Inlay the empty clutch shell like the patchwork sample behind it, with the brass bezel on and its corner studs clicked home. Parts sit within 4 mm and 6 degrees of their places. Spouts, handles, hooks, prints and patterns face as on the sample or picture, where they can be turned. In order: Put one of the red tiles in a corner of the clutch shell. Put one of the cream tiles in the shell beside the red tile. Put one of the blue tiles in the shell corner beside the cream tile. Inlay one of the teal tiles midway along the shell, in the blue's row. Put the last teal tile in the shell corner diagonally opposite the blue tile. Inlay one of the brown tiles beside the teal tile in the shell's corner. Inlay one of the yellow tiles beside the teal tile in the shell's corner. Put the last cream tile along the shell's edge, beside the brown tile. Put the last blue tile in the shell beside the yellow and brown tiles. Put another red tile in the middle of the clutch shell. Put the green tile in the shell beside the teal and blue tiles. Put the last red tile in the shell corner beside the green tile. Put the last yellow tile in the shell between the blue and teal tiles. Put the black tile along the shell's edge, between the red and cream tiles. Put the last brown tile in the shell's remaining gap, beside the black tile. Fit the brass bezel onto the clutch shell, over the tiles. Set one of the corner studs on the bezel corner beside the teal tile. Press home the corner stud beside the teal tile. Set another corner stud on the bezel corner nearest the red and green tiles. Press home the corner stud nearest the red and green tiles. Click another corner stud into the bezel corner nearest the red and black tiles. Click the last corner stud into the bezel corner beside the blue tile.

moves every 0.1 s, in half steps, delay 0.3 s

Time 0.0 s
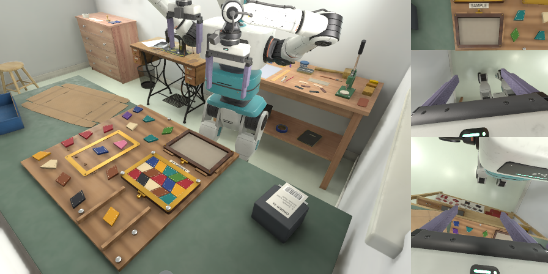C538 R478583514501600500586499449128e428529569 L519600448500600500414500550128e593544448

hold
B505500500
B516500500
B531500500
B545500500
B554500500
B557500500
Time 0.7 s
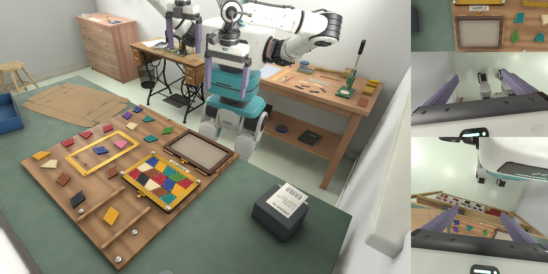C538 R476583510500600499586499449128e427529566 L517599445500600500414500550128e592544446

B554500500
B546500501
B533500501
B517500500
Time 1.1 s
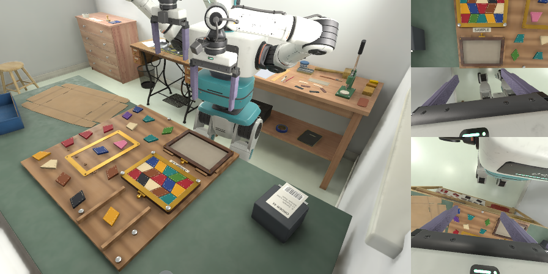C538 R462583487501600500586499449128e413529542 L503600421500600500414500550128e578544422

hold
hold
hold
hold
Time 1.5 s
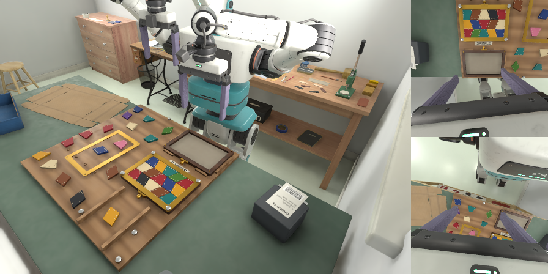C538 R457583478501600500586499449128e408529534 L499600413500600501414500550128e573544413

hold
hold
hold
R486512492500508500500 L517492500
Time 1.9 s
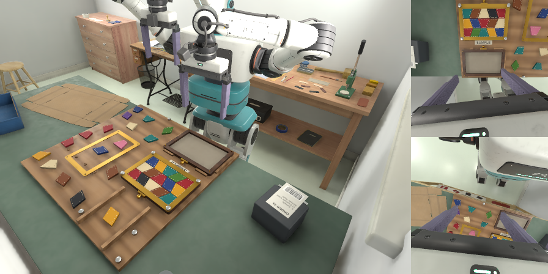C538 R458583479501600500586499449128e408529535 L499600414500600500414500550128e573544414

R469526484501520501460 L537484499
R451540475501538501460 L559472499
R439550466500554500460e483518506 L581464500
R433556463500566500500e485518507 L592464500
R433556463499572501460e486516503 L598466500
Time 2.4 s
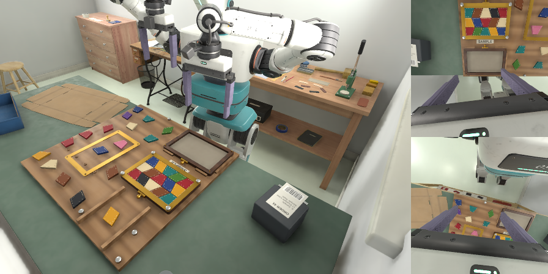C538 R454586478500600500582500443128e407531534 L503598413500600500414500550128e577544414

R434554464499576501460e489512500 L600470500
R436552466499578501460e491510497 L598476500
R437552467500580503460 L586484500
R439552466500582503471e486524486 L571490499e551516525
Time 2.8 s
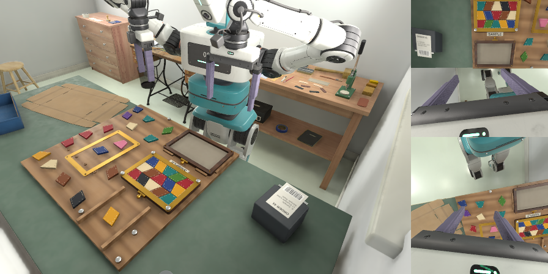C538 R440597470501600501548500412088e403535535 L522590413499600500414499550128e594546418

R437552464499582501500e483528483 L549494498e536506523
R437552467499582501500e478536482 L530498501e521504515
R437554467497580503500e477540481 L513500501e510502507
R439558466499576501500e478542479
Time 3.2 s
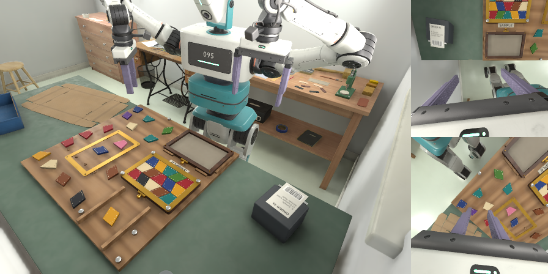C538 R425610462501600501481501402048e399540532 L542586412499600500414499550128e610552424

R439562466499572501500e484538476 L500500500
R440566467499566501500e484542476
R449566473499554501500e487538476
R461560479499540501500e493528479
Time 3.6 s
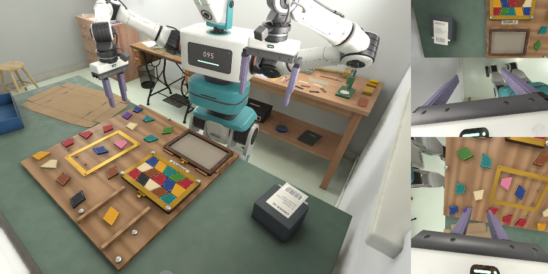C538 R411623455501600501429501429047e395549527 L544586412500600500414500550128e611552425

R479546488499522501500e496520487
R493532493e494520494
R499516499e494514500
Re497506500
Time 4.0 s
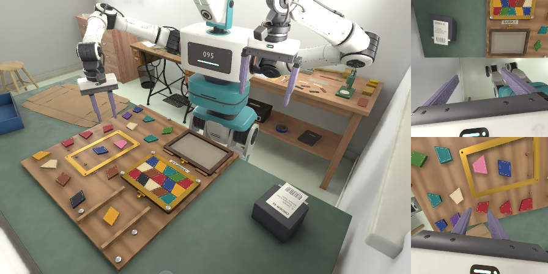C538 R401635451500600501409501458047e393554523 L544586412500600500414500550128e611552425

hold
hold
hold
hold
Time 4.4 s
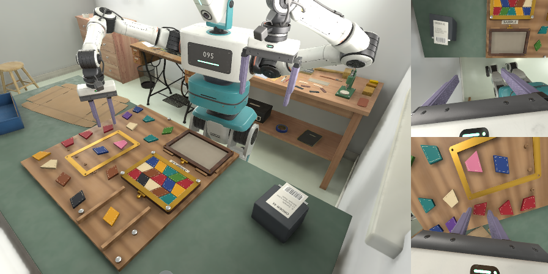C538 R400640450500600500408500460047e392557523 L544586412500600500414500550128e611552425

R500500500
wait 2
R500512497500500500497
R500524497
R501526499
R501520499
R500510500
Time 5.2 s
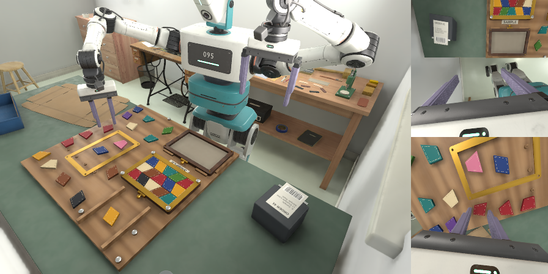C538 R400640450500600500408500460047e392558523 L545586412500600500414500550128e611552425

hold
hold
R500500500500502500493
hold
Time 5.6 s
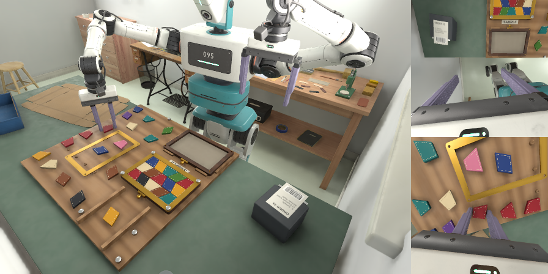C538 R400645449500600500408500460044e392559522 L544586412500600500414500550128e611552425

hold
hold
R504478499500498500500
R515458493500496500500
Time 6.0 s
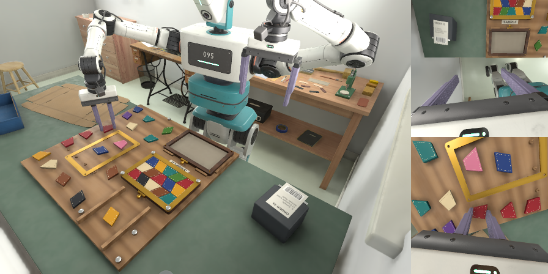C538 R400645449500600500408500461038e392559522 L544586412500600500414500550128e611552425

R551452479500492500500
R586460469501486501500
R607476461501480501500e534472441
R615490458500476500500e540478433
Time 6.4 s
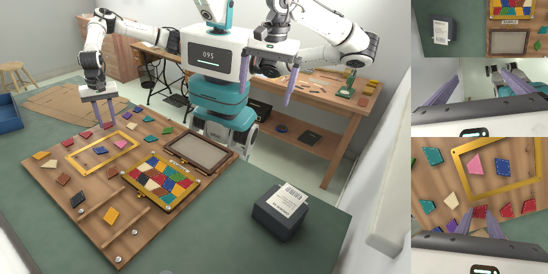C538 R403639448500600500409500459038e392558522 L544586412500600500414500550128e611552425

R618498458499474499500e544486429
R618502458500474497500e550492428
R617502457501474499500e557494427
R617500457500472500500
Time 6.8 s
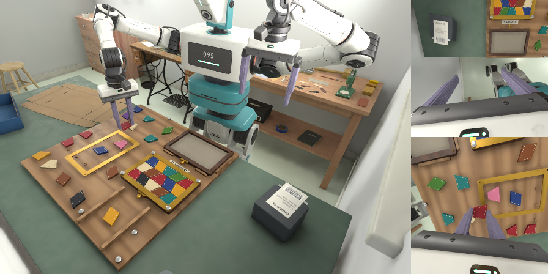C538 R426634439499600500416499445038e399552510 L545586412500600500414500550128e611552425

R617500457499474499500
R615504458499478499500
R600512463499484499500
R582518470499488499500
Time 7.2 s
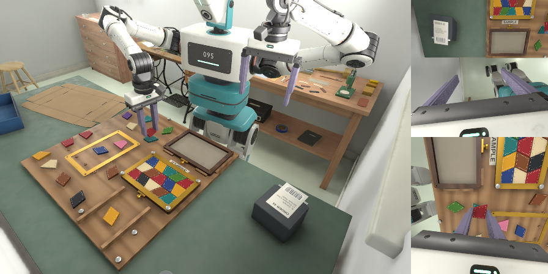C538 R452634429499600501429500429038e411551493 L545586412500600500414500550128e611552425

R548522482 L500500500
R520524491
R504516499
R500506500
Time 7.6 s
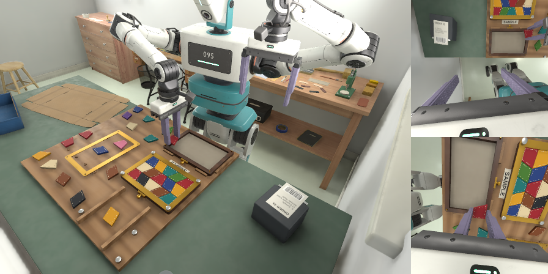C538 R472637422500600501438500422038e426554480 L545586412500600500414500550128e611552425

hold
hold
hold
R500502500
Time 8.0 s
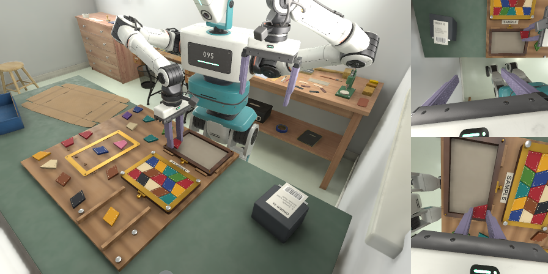C538 R473640421500600500438500422038e427555478 L545586412500600500414500550128e611552425

R501504499500498500500
R501506499
R500508500
R497506500
R497502500500500500509
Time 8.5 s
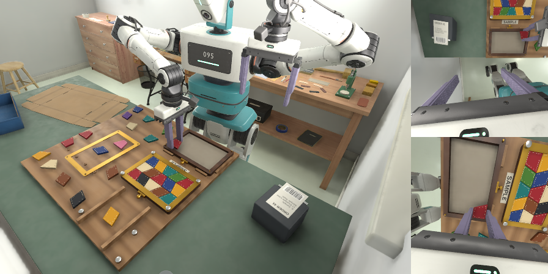C538 R473641421500600500438500421038e427556478 L545586412500600500414500550128e611552425

R499500499
hold
hold
hold
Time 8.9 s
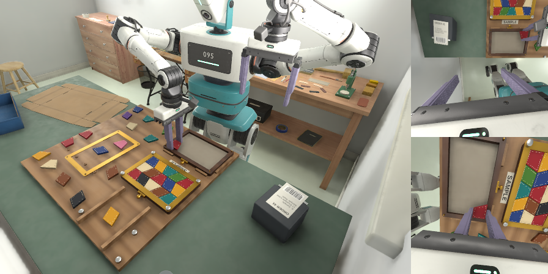C538 R473642421500600500438500421038e427556478 L545586412500600500414500550128e611552425

hold
R492482506500504500500
R478466515500510500500e483472523
R448466533500528500500
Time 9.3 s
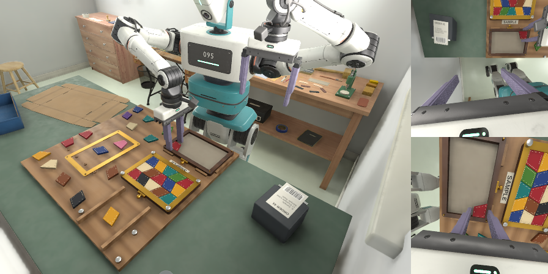C538 R473642421500600500438500421047e427556478 L545586412500600500414500550128e611552425

R422478549500548500500
R410490558500562500500
R410498558500570500500
R412500557501574501500e449478570
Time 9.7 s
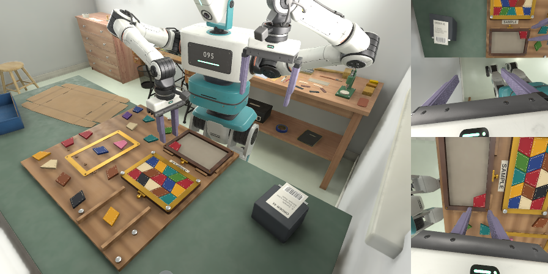C538 R465636426500600500427500432047e423552483 L545586412500600500414500550128e611552425

R413500555501574501500e456480571
R412500557501572501500e457486576
R412502557501568501500e459494577
R419508552500554500500e460508570
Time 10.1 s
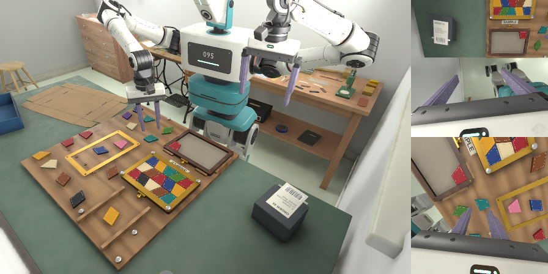C538 R443635441500600499401500485047e407546503 L545586412500600500414500550128e611552425

R431514545501540499500e460526559
R455522529501522501500e471530533
R479524513501508501500e483528509
R494514503e493516499
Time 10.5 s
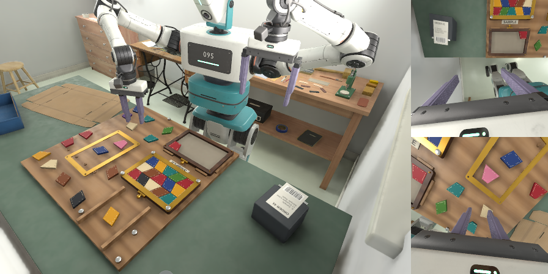C538 R426637452501600499404501526047e398548519 L545586412500600500414500550128e611552425

hold
R500500500
hold
hold
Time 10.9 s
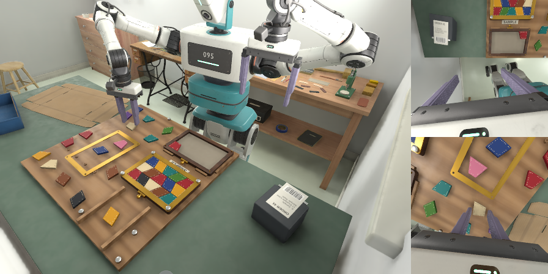C538 R423640454500600500405500530047e395551521 L545586412500600500414500550128e611552425

R501510499500500500497
R500520497
R500524497
R500522500
R500516500
R500510500
